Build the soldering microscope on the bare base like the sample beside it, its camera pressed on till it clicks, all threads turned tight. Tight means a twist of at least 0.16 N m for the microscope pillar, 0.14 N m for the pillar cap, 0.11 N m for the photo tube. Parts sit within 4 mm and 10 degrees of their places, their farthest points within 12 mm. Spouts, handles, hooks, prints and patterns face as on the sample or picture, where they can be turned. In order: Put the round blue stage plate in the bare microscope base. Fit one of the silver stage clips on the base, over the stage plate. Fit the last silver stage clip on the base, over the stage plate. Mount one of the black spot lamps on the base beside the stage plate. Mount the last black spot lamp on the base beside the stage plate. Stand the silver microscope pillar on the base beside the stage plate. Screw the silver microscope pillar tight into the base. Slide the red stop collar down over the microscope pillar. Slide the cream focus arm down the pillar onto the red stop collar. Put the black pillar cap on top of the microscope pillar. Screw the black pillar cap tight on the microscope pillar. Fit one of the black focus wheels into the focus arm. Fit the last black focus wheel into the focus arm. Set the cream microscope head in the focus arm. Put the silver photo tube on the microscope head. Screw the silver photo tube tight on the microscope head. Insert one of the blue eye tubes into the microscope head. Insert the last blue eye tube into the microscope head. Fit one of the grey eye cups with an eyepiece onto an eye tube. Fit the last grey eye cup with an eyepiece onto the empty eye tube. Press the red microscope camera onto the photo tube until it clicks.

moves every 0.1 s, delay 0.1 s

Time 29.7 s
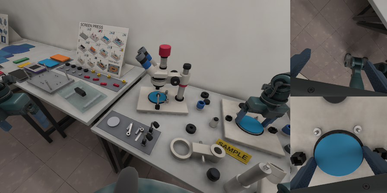C541 R614612333500600501598500479093e632539260 L400589314500600501599500510110e367538247

R500504500
hold
R500502500501500500500
hold
R500502500500500500500
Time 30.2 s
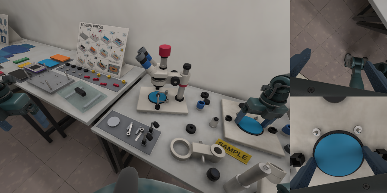C541 R614612333501600501598500479093e632540261 L400589314500600501599500510110e367538247

R500502500500500500510
hold
hold
hold
hold
R500499499
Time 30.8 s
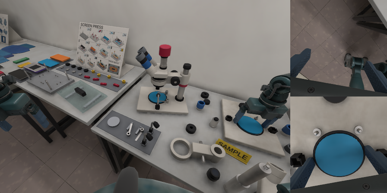C541 R614612333501600502598499479103e632540261 L400589314500600501599500510110e367538247

R500494499
R498486501500503501500
R493478504500507500500
R481472508500512500500
R469469512500517500500
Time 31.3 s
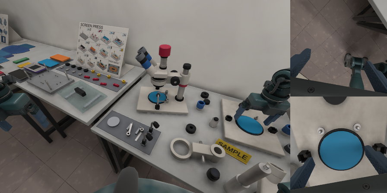C541 R611604334501600502595500469103e631539261 L400589314500600501599500510110e367538247

R461470515500520500500
R458474514499520500500
R455477512499520501500
R453479511500520501500
R452482509500520500500
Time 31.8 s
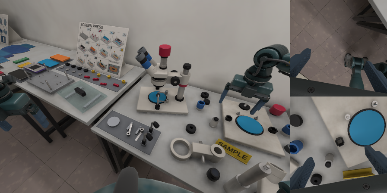C541 R589591341500600501578500438103e626532274 L400589314500600501599500510110e367538247

R451484508500520500500
R450486506500521501500
R450488504500521501500
R449490501500520500500
R449492500500520500500
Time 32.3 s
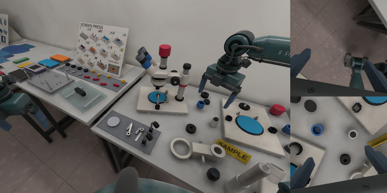C541 R563584343500600501551500414103e616525289 L400589314500600501599500510110e367538247

R449494498500520500500e473486524
R449496496501521501500e471485523 Le501497499
R448498494501521501500
R448500492500520501500
R449504489500520500500
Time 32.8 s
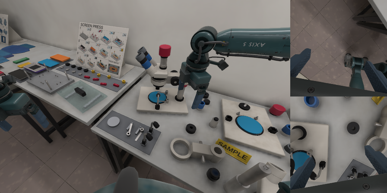C541 R536583340500600501517501401103e600519301 L400589314500600501599500510110e367537247

R450507488500520500500
R451510486500520501500
R452513484500521501500e464494515
R455518482500521500500
R458523482501520500500
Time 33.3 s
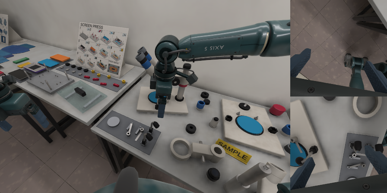C541 R513588333500600500484500401103e585517309 L400589314500600500599500510110e367537247

R464530483501520501500
R471535485500519501500
R482532489500516500500
R491525495500511500500
R497513499500506501500
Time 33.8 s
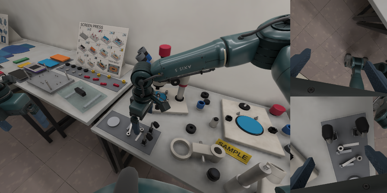C541 R498604325500600500453500412103e568522315 L400589314500600501599500510110e367537247

R499505500
hold
hold
R501501500500500500460
R501503500500500500460
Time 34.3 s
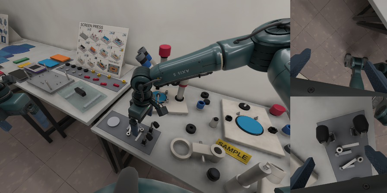C541 R497605325499600500451500413102e568523315 L400589314500600501599500510110e367537247

R500507500500500500460
R500510499500500500460
R500514499500500500460
R500516499500500500460
R500516500500500500468
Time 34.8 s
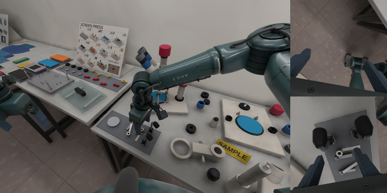C541 R497611325499600500451500413053e567526316 L400589314500600501599500510110e367537247

R500513500
R500511500
R500509500
R500507500
R500505500
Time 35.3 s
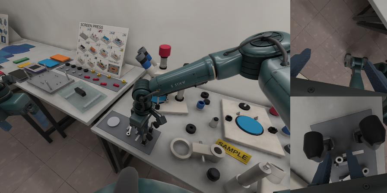C541 R497616325499600500451500413030e566529317 L400589314500600501599500510110e367537247

R500503500
hold
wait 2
R500500500500500500470
hold
hold
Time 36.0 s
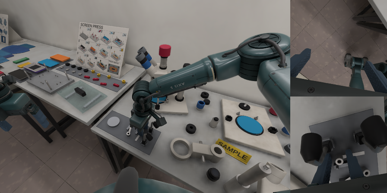C541 R497617325499600500451500413029e566530317 L400589314500600501599500510110e367537247

hold
hold
hold
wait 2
R500496500
R500492500
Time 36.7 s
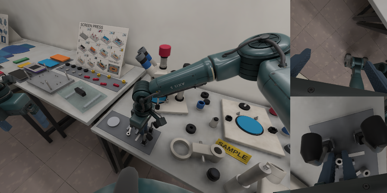C541 R497617325499600500451500413015e566530317 L400589314500600501599500510110e367537247

R500484500
R501476500e505483496
R503463503500499500500
R507453506
R515450511499499500500
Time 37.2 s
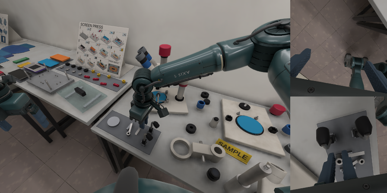C541 R498604326499600501452500412015e568523315 L400589314500600501599500510110e367537247

R523453516499499500500
R531461521499498500500
R538469523
R544478524500499500500
R548485524500499500500e532498486
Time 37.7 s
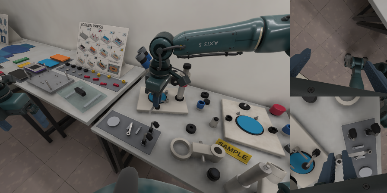C541 R516582337499600500454499411015e586515308 L400589314500600501599500510110e367537247

R550492522500498499500
R551497520
R553501518500499499500
R554503517500499500500
R553506514500498500500
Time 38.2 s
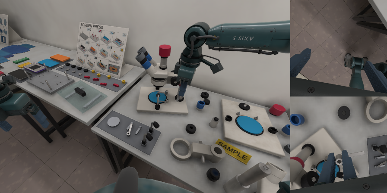C541 R540581347499600500456500410015e599517302 L400589314500600500599500510110e367537247

R553508511e525508482
R553511508500499499500
R554511507500499499500
R554513505500498499500
R554514502
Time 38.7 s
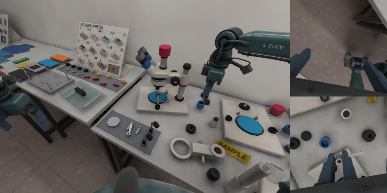C541 R570586352500600500459500409015e614524290 L400589314500600501599500510110e367537247

R553516499500499500500
R553517498500499500500
R551518496e515510481
R550519493500499499500e514509480
R548521491500498499500e513510480
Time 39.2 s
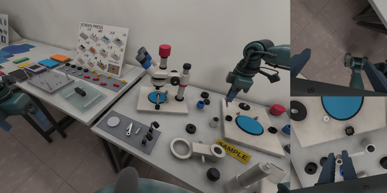C541 R595594351500600500460500408015e621530282 L400589314500600501599500510110e367537247

R545523490e511510482
R533522492
R519518494
R507509498501499500500
R502503499
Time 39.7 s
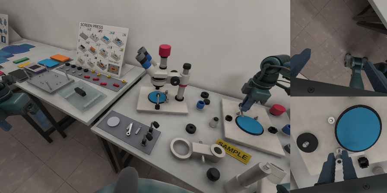C541 R612604347501600500462500408015e626534274 L400589314500600501599500510110e367537247

R500500500500500500500
hold
hold
R499505500
R499509500500501499500
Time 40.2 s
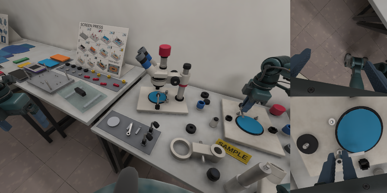C541 R612605347501600500462501407015e626534274 L400589314500600501599500510110e367537247

R499510500
R499509500
R500509500
R501510500
R500511500
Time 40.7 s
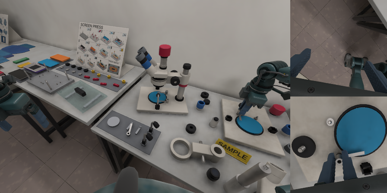C541 R612610347501600500461501408015e626536275 L400589314500600501599500510110e367537247

R500511500
hold
hold
R500505500
R500502500
R500501500
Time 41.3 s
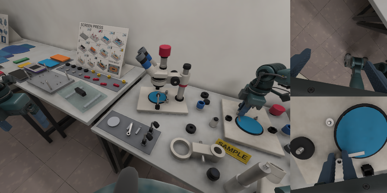C541 R612611347501600501461501408015e626536276 L400589315500600501599500510110e367537247

hold
hold
R500501500500500500512
hold
hold
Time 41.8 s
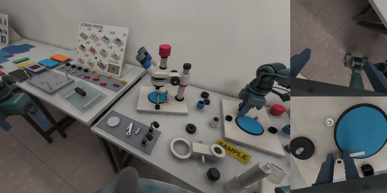C541 R612611347501600500461501408027e626536275 L400589314500600501599500510110e367537247

hold
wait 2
R500498500
R500495500
R499488500
R498480500
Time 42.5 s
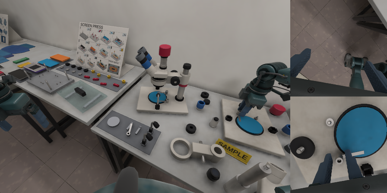C541 R612610347501600500461501408027e626536275 L400589314500600501599500510110e367537247

R491470498501501501500
R480462495502502501500
R467461491502503501500
R457467488502504501500
R451476487502504501500e498491502
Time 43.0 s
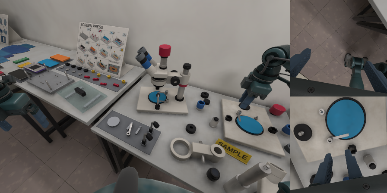C541 R602593344500600503458503409027e627534272 L400589314500600501599500510110e367537247

R447482487502503501500e497489504
R446486486502503501500
R446489486502503501500
R445492486502504501500
R444494486502504502500
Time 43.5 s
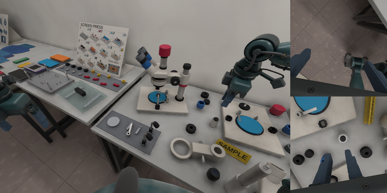C541 R572584336500600508452507412027e624528277 L400589314500600500599500510110e367537247

R444496486502503502500e483484522
R445497486503503501500
R445498486503504501500
R444500486503504502500
R444502487502503502500e466484530
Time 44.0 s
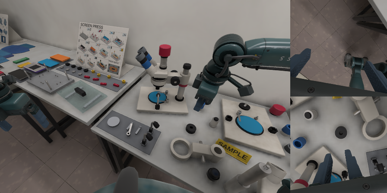C541 R543583328498599513447510416027e613520290 L400589314500600500599500510110e367537247

R445503487502503502500
R445504488503504501500
R444505488503504502500
R444508488503503502500
R445510488503503502500e447493523
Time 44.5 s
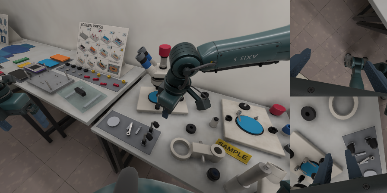C541 R514586322496598517442512420027e590514306 L400589314500600501599500510110e367537247

R446514489502503502500e444497520
R447517491503503502500e444503517
R451523494503503502500e447510514
R456530497503503502500e450515511
R467532500502503501500e460517508
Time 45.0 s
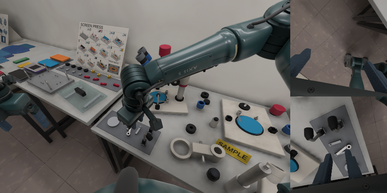C541 R490595317494598521437513423027e566515313 L400589314500600500599500510110e367537247

R481528503502502501500e476515505
R493518504
R499509502
hold
hold
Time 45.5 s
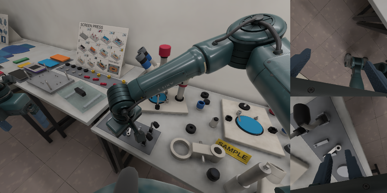C541 R482605318494597523435514425027e554521316 L400589314500600501599500510110e367537247

hold
R501506502
R500513504500501500500
R500522505499501500500
R499526506
R499523505
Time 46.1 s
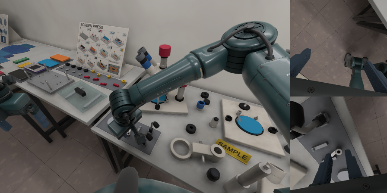C541 R482611319494597522435513426027e554524317 L400589314500600501599500510110e367537247

R499516503
R500507502
R500503501500500501500
hold
hold
